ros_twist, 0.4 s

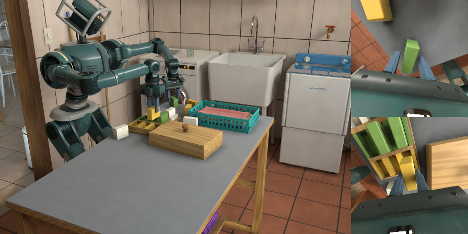R 487 -59 124, 0 0 -100, 100 -1 0, 27. L 377 329 46, 0 1 -100, -61 -79 0, 45. Base. Camera 1373 -1424 693, -46 82 -35, 87 48 -1

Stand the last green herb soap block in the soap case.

right_twist: {linear: {x: 0.001, y: 0.010, z: -0.003}, angular: {x: 0.00, y: 0.00, z: 0.11}}
right_gripper: {position: 0.000}
left_twist: {linear: {x: 0.000, y: 0.000, z: -0.001}, angular: {x: 0.00, y: 0.00, z: 0.00}}
left_gripper: {position: 0.045}
cmd_vel: {linear: {x: 0.000, y: 0.000}, angular: {z: 0.000}}
